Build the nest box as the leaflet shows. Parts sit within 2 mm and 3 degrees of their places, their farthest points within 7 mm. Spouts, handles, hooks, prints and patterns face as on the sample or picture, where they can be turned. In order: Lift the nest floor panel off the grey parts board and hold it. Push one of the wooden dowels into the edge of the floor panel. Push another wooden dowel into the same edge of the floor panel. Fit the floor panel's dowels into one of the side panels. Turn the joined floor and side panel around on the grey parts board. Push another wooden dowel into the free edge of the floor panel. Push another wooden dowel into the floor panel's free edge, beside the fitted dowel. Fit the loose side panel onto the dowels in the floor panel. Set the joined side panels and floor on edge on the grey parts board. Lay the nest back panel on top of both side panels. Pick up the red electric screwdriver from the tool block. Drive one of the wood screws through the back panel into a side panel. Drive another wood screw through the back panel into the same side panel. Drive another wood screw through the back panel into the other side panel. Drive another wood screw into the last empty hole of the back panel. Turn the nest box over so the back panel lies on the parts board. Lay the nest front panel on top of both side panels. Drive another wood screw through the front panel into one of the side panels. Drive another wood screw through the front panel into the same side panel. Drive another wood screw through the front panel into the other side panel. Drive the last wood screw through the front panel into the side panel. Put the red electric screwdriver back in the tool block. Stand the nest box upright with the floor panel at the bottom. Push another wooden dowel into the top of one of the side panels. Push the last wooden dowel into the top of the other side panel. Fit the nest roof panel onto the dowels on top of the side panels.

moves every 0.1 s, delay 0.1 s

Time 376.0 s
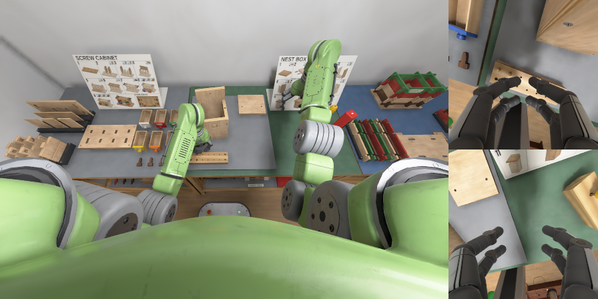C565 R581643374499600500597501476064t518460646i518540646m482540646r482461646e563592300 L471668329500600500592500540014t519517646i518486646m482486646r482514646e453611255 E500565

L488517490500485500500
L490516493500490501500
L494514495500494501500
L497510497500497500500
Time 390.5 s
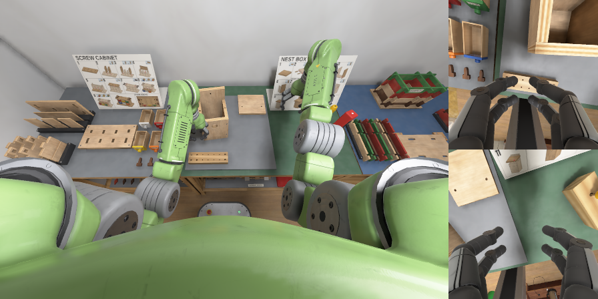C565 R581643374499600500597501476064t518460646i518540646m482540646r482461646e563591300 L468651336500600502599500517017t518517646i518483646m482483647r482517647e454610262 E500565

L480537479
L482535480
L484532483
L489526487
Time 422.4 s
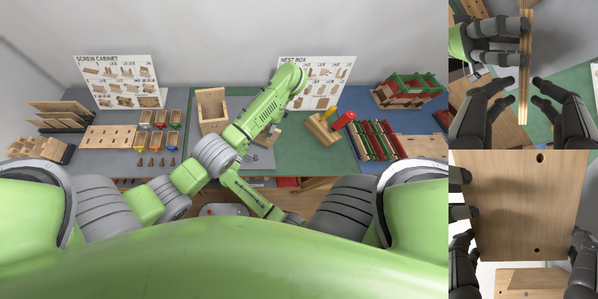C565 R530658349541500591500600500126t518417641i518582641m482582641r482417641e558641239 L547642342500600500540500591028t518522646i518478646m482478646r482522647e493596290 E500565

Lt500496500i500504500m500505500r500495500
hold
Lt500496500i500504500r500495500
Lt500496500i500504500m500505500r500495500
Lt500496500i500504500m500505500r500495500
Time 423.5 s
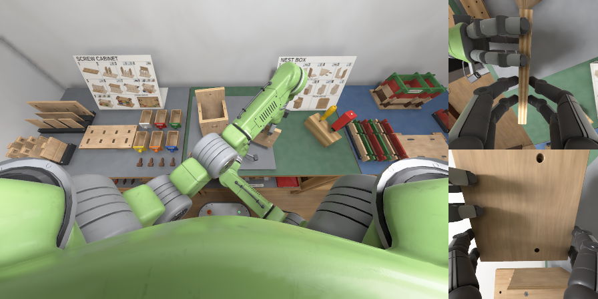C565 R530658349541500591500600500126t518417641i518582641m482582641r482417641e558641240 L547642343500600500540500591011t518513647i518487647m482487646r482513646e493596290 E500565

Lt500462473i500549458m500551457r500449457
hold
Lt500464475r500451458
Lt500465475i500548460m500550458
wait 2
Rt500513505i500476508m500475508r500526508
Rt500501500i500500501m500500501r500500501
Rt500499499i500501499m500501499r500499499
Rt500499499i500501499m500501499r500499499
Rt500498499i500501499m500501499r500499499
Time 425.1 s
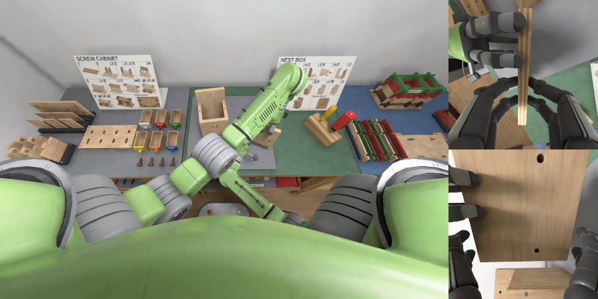C565 R530658349541500591500600500126t518407634i518592635m482592635r482407635e558641239 L547642342500600500540500591007t518511645i518488646m482488646r482511646e493596290 E500565

Rr500502501
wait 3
R498499497
R497499495
R495499491
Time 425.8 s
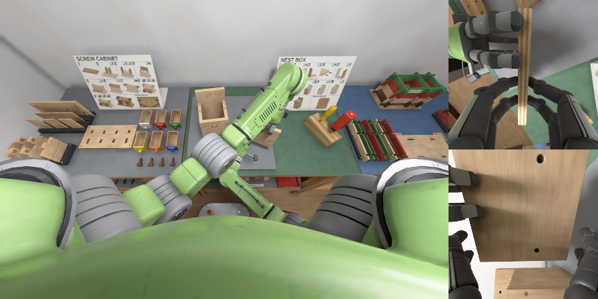C565 R530658349541500591500600500126t518407634i518593634m482593634r482407634e558641239 L547642342500600500540500591007t518511645i518488646m482488646r482511646e493596289 E500565

R494499486
R492499484
R492499485
R493499487
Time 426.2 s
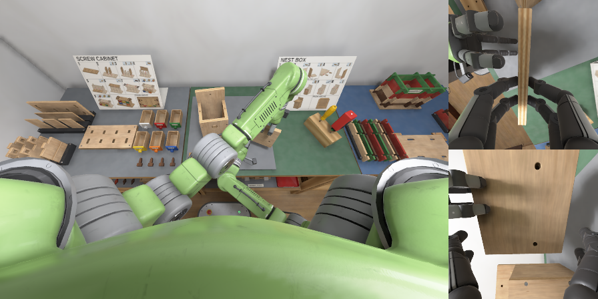C565 R528658344541500591500600500126t518407634i518593634m482593634r482407634e560640239 L547642342500600500540500591007t518511645i518488646m482488646r482511646e493596289 E500565

R495500491
R497499495
Li500548459r500451459
hold
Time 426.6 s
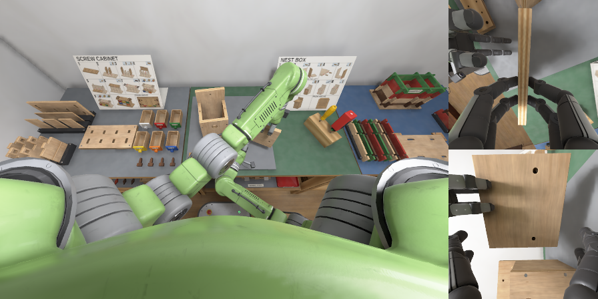C565 R526658340541500591500600500126t518407634i518593634m482593634r482407634e561640239 L547642343500600500540500591007t518511645i518488646m482488646r482511646e493596290 E500565

hold
R499500498500500498500t500506505i500495503m500494504r500505504
R499501498498500495500t500512509i500489508m500489508r500511508
R500503497496500490500t500513509i500489508m500488508r500511508
R501504496494500486500t500513508i500488508m500488508r500512508
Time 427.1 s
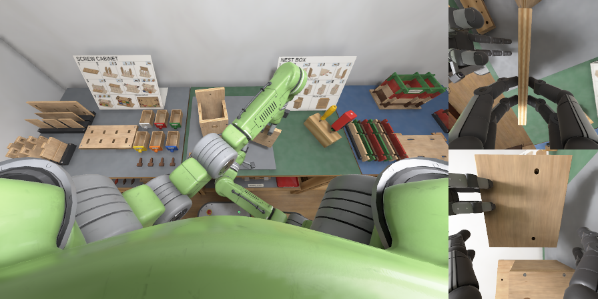C565 R526658340541500591504600499126t518412638i518590637m482589637r482411637e561640239 L547642343500600500540500591007t518511645i518488645m482488646r482511646e493596290 E500565

R501504496492500482500t500510505i500486506m500487506r500514506
R501504496491500480500t500509503i500486504m500488504r500514504 L499498498501501500500
R501505495490500479500t500506502i500489503m500489503r500513503 L498497498504501498500
R501506495490500479500t500505500i500492501m500492501r500507501 L497495498507500496500
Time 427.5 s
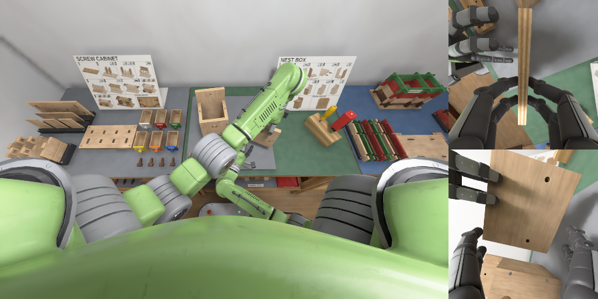C565 R527660339541499591529595488126t518426646i518574645m482574645r482427646e562640239 L547642342500600500541500591007t518511645i518488645m482488646r482511646e493596289 E500565

R501505495491500479500t500503500i500493501m500493501r500506500 L495492497512500495500
R502505495491500479500t500505500m500495500 L494489497517500493500
R504505496491500479500t500503500i500497500m500496500r500503500 L493487496520500491500
R506505496491500479500t500503500 L493487496521500491500
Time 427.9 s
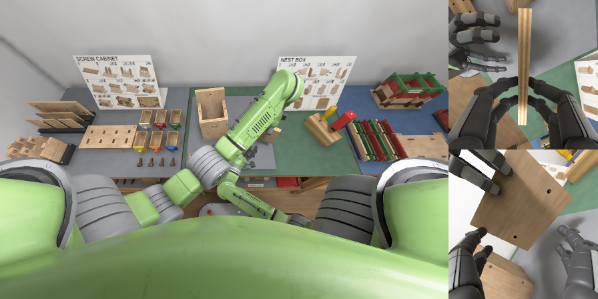C565 R528663337541500591557578475116t518432647i518564647m482565647r482436647e562639238 L546639342509598517540481589007t518511645i518488645m482488646r482511646e487604282 E500565

R509506497491500479500t500503500i500499500m500499500 L493490496521500491500
R512506498490500479500t500503501i500494501m500494501r500506501 L493492497522499491500
R513507498490500479500t500513502i500479502m500479502r500521502 L493494497522499491500
R512506497491500480500t500502500i500496501m500496501r500504501 L492496496522499491500
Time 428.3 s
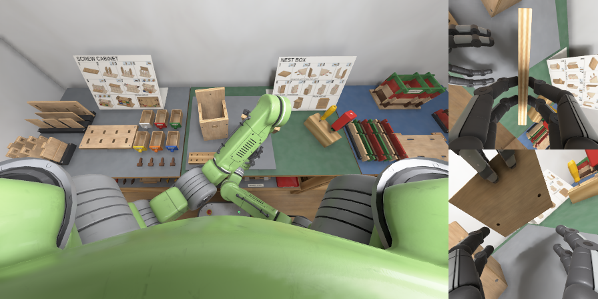C565 R532666337541500591579551465109t518437647i518562647m482562647r482438647e565639237 L544635343521585547535448578007t518511645i518488645m482488646r482511646e478617269 E500565

R513506497491500480500t500498499i500506499m500506499r500494499 L491497495522499491500
R514506497491500480500 L490498496522498491500
R518505499491500482500 L491498496522498491500
R523504502491499486500 L491498497522499491500
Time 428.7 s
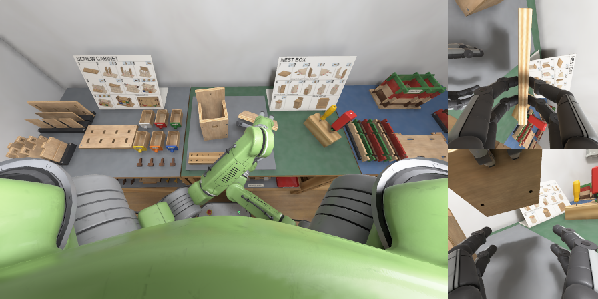C565 R539669336541500591590519460106t518438647i518560647m482559647r482440647e567637234 L540633342530562572525422557007t518511645i518488645m482488646r482511646e465628257 E500565

R531501506491498492500 L491499497523499491500
R537499508490497497500 L489500497523498491500
R537496509488496501500 L482500497521495492500
R533493510486496505500 L474501496520492493500
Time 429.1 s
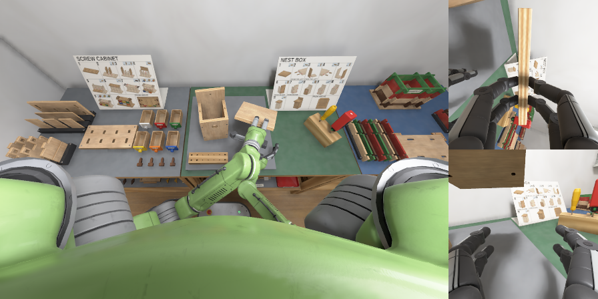C565 R552670339538508592592500461109t518437647i518562647m482562647r482438647e566634223 L536632341534532588512405529007t518511645i518488645m482488646r482511646e452635248 E500565

R523489510484497507500 L464502497518488495500
R513484510482497507500 L456503498515485496500
R508482510481497507500 L453505501512483497500
R506483510481497507500 L453506503509481498500
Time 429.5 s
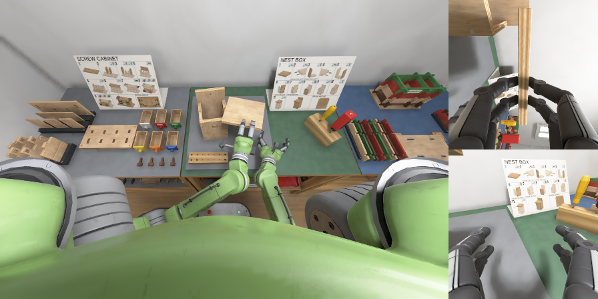C565 R563667344532533589594499466109t518437647i518562647m482562647r482438647e556626215 L521633341521505598502400505007t518511645i518488645m482488646r482511646e441639243 E500565

R504483510480496507500e486486520 L456508506506481499500
R502482510479496507500e489499526 L460508508503482500500
R499487507486496505500 L473506507501487500500
R498495503494498502500
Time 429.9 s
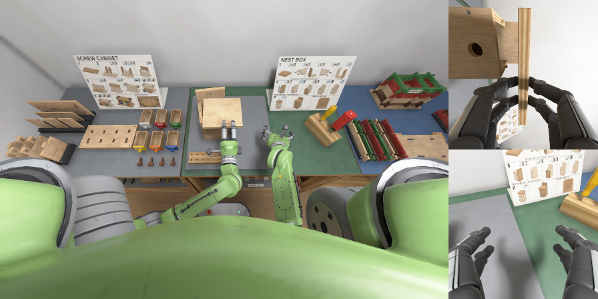C565 R565660348524560576596499471109t518437647i518562647m482562647r482438647e550620223 L502635343495496600501400496007t518511645i518488645m482488646r482511646e439639241 E500565

L498500500
R500499499 L500499499501499500500
hold
hold
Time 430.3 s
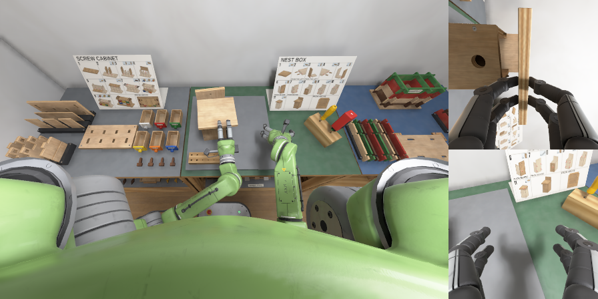C565 R564659348521565573596500472109t518437647i518562647m482562647r482438647e549620225 L499636343490496599501400496007t518511645i518488645m482488646r482511646e440640241 E500565

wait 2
R500500500
L500499500
hold
R500500499
hold
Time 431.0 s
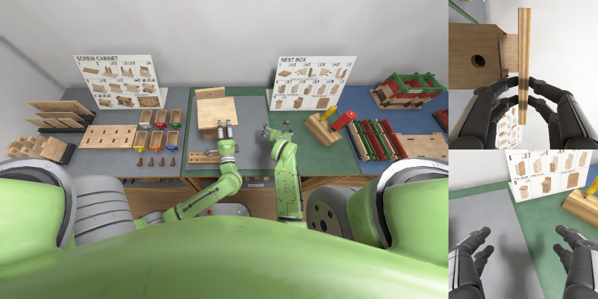C565 R565659349521565573596500472109t518437647i518562647m482562647r482438647e549620226 L499636344490496599500400496007t518511645i518488645m482488646r482511646e440640241 E500565

hold
R499490507491497502500e499502521 L493503505501497500500i500549458
R496479514482495504500e500503545 L488507510501495500500
R491472518478494504500e503498559 L490509512500496501500
R488471520477493504500e504490567 L495508513
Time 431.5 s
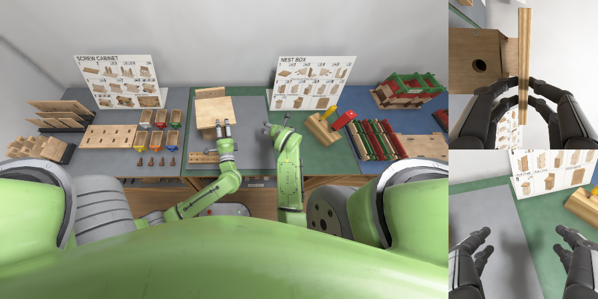C565 R564655352517574565597499476109t518437647i518562647m482562647r482438647e549620235 L496637346486495599500400495007t518511645i518488645m482488646r482511646e441640242 E500565

R487469521477493504500e504482570 L497507512e504499501
R486469520478493503500e503476571 L498506509e504503501
R485468519478493503500e502470569 L499504505e503503501
R484468519478493504500e501463567 L499501502501500500500e501502501
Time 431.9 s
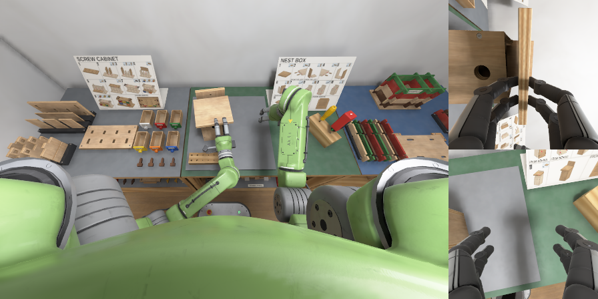C565 R558644359508592538599497487109t518437647i518562647m482562647r482438647e550614263 L495642351485496599501400496007t518511645i518488645m482488646r482511646e444641242 E500565

R481470519480493504500
R478474517482493503500 L500499500
R471480512486494502500
R462486508491494501500
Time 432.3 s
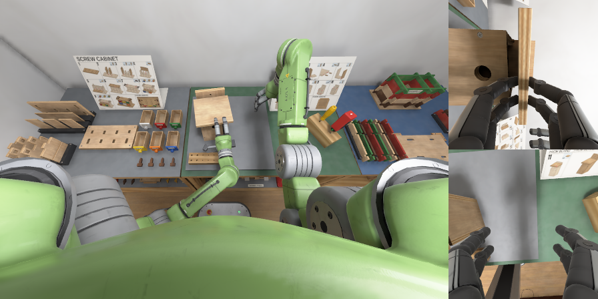C565 R550632367501600509600499498109t518437647i518562647m482562647r482438647e549596289 L495643352485496599501400496007t518511645i518488645m482488646r482511646e444642242 E500565

R455492504496495501500
R450496502499496501500
R448499501500496500500
R447499501500496500500e477495508 Le501501500
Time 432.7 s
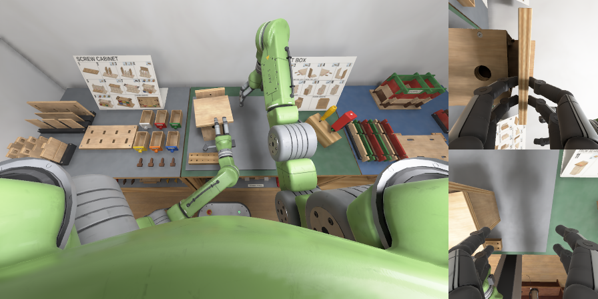C565 R531628370500600500600500506109t518437647i518562647m482562647r482438647e542589296 L495643352485496599501400496007t518511645i518488645m482488646r482511646e444642242 E500565

R448499502500496501500e477495509
R449499502501496501500e477497509
R453500502501496501500 L500499499
R457500501
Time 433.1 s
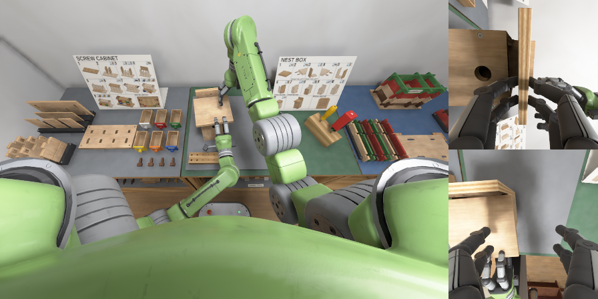C565 R509627371500600500599500512109t518437647i518562647m482562647r482438647e532586300 L495642352485496599501400496007t518511645i518488645m482488646r482511646e444642242 E500565

R464501501501499501500
R470502501501499501500
R476502501
R481502500
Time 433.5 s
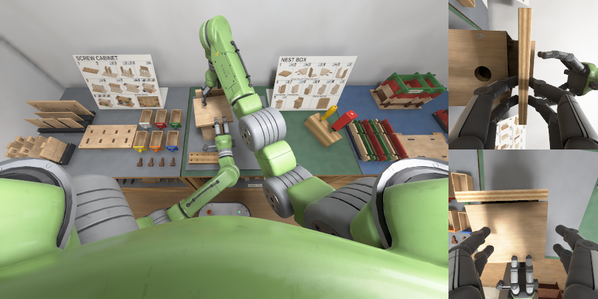C565 R492628372500600500599500515109t518437647i518562647m482562647r482438647e524585304 L495642352485496599501400496007t518511645i518488645m482488646r482511646e444642242 E500565

R487501500500500500500
R493501500
hold
R500499498
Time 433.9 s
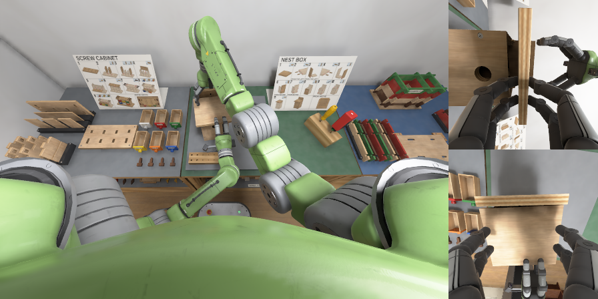C565 R486629373500600500599500515109t518437647i518562647m482562647r482438647e520584306 L495642352485496599501400496007t518511645i518488645m482488646r482511646e444642242 E500565

hold
hold
R501499499
hold
hold
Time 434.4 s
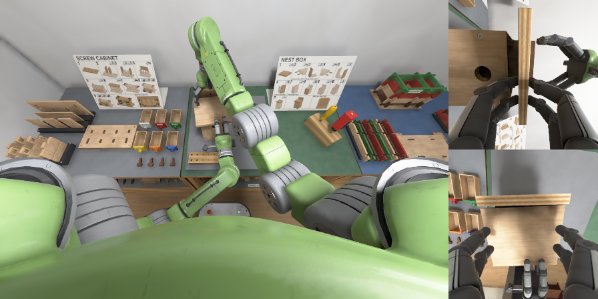C565 R485629373500600500599500515109t518437647i518562647m482562647r482438647e520584306 L495642352485496599501400496007t518511645i518488645m482488646r482511646e444642242 E500565

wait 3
R502499497 L501498498
hold
L501498498
L501499498
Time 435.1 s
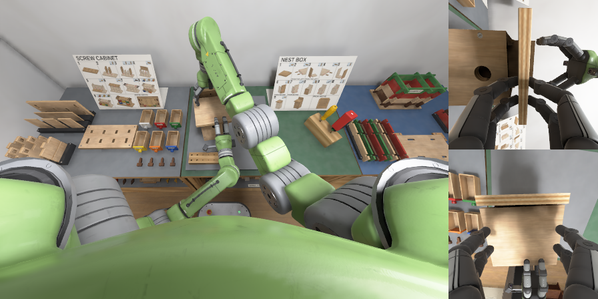C565 R486629372500600500599500515109t518437647i518562647m482562647r482438647e520585305 L495642351485496599501400496007t518511645i518488645m482488646r482511646e444642242 E500565

hold
hold
R501501499 L500500500
R500505500 L500502501
R500508500 L500503502500500500500
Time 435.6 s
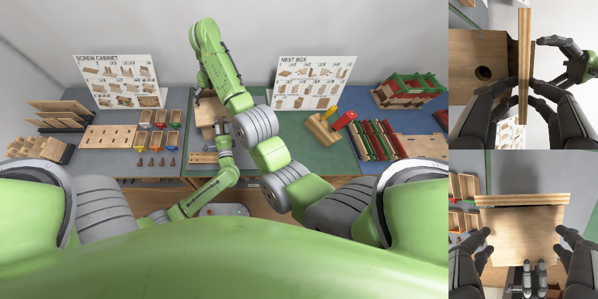C565 R486630372500600500599500515109t518437647i518562647m482562647r482438647e520585305 L495642352485496599501400496007t518511645i518488645m482488646r482511646e444642242 E500565

R500510501 L500504502
R501512500 L500504501
R501511500 L501504500500501501500
R500510499 L501503499e501496500
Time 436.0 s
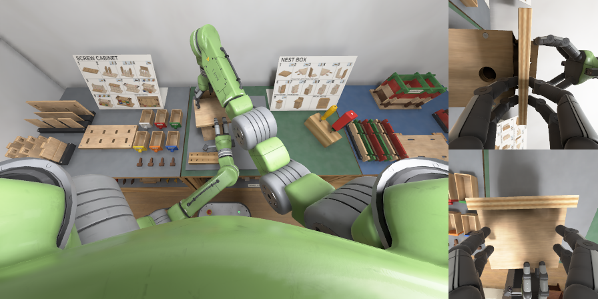C565 R486635373500600500599500515109t518437647i518562647m482562647r482438647e520587306 L495644353485496599501400496007t518511645i518488645m482488646r482511646e445642242 E500565

R500510499 L500503499
R501510499 L500502499
R501510499
R501509499
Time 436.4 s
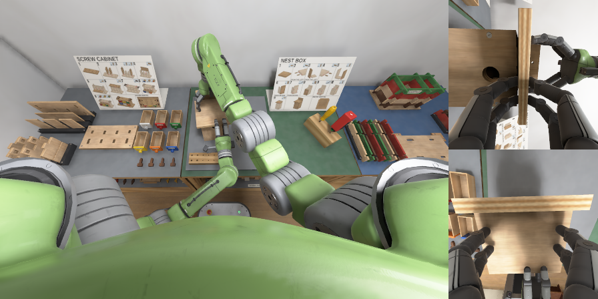C565 R485641373500600500599500515109t518437647i518562647m482562647r482438647e520591306 L495647353486497599501400497007t518511645i518488645m482488646r482512646e445642242 E500565

R501509499 L501501499
R501512498
R501515499 L501501499
R501518499 L501501499
